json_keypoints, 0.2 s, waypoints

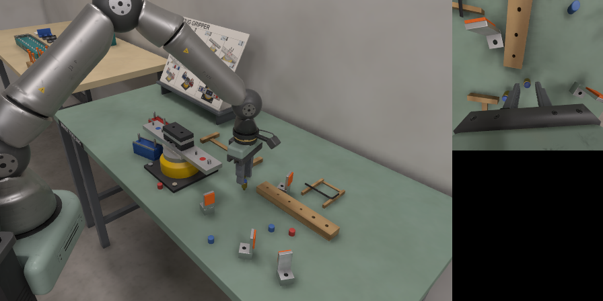R 264 -503 850, -1 0 -100, -84 54 0, 32. Base. Camera -528 -466 1433, 85 2 -53, 2 -100 0
{"arm": {"points": [265.0, -503.2, 970.1, 286.3, -517.4, 850.0, 242.6, -489.5, 850.1]}, "base": [0.0, 0.0, 0.000]}

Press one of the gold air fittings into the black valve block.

{"arm": {"points": [265.6, -503.0, 953.8, 286.9, -517.4, 833.7, 243.3, -489.4, 833.8]}, "base": [-0.1, 0.0, 0.000]}
